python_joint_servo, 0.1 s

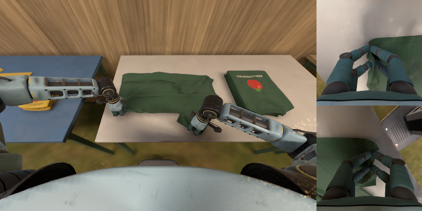R joints 29 59 -56 132 -125 93 102, 323 -196 18, 0 0 -100, -78 63 0, 0, tips 19 -2 130, 19 14 130, -19 10 129, -19 -5 129. L joints 97 52 -123 112 -97 63 61, 420 218 17, 1 1 -100, 100 0 1, 0, tips 18 9 131, 19 -6 132, -19 4 127, -19 17 129. Torso joints 686. Base. Head 0 58. Camera 122 0 571, 53 0 -85, 0 -100 0
right.servo_j([0.513, 1.027, -0.981, 2.310, -2.178, 1.616, 1.787])
right.gripper.move(0.000)
right.move_thumb(0.019, -0.002, 0.130)
right.move_index(0.019, 0.014, 0.130)
right.move_middle(-0.019, 0.010, 0.129)
right.move_ring(-0.019, -0.005, 0.129)
left.servo_j([1.690, 0.901, -2.153, 1.949, -1.700, 1.093, 1.060])
left.gripper.move(0.000)
left.move_thumb(0.018, 0.009, 0.131)
left.move_index(0.019, -0.006, 0.132)
left.move_middle(-0.019, 0.004, 0.127)
left.move_ring(-0.019, 0.017, 0.129)
torso.move(0.686)
base.move(0.000, 0.000, 0.000)
head.move(0.001, 1.013)

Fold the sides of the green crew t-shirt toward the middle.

right.servo_j([0.514, 1.048, -0.968, 2.343, -2.159, 1.626, 1.799])
right.move_thumb(0.019, 0.024, 0.110)
right.move_index(0.019, -0.026, 0.101)
right.move_middle(-0.019, -0.027, 0.101)
right.move_ring(-0.019, 0.030, 0.100)
left.servo_j([1.702, 0.919, -2.146, 1.957, -1.679, 1.105, 1.049])
left.gripper.move(0.001)
left.move_thumb(0.018, -0.023, 0.110)
left.move_index(0.019, 0.038, 0.094)
left.move_middle(-0.019, 0.034, 0.099)
left.move_ring(-0.019, -0.018, 0.106)
head.move(0.000, 1.011)
